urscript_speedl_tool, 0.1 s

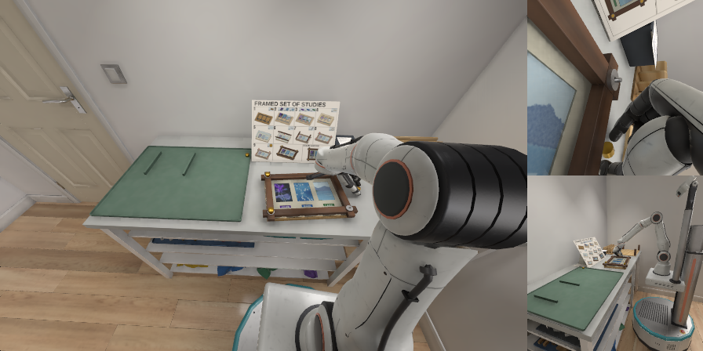R 415 587 511, 62 74 -26, 39 0 92, 17, tips 21 39 176, 23 94 178, 8 62 105, -14 57 94, -31 56 85. Base. Camera 609, 0 71 71, 100 0 0

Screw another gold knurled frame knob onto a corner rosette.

speedl(in_tool([0.000, 0.000, 0.000, 0.00, 0.00, 0.00]), a=5)
rq_move(227)
set_thumb([-0.001, 0.032, 0.000])
set_index([0.009, -0.032, 0.000])
set_middle([0.000, 0.000, 0.000])
set_ring([0.000, 0.000, 0.000])
set_little([0.000, 0.000, 0.000])
set_base([0.000, 0.000, 0.00])
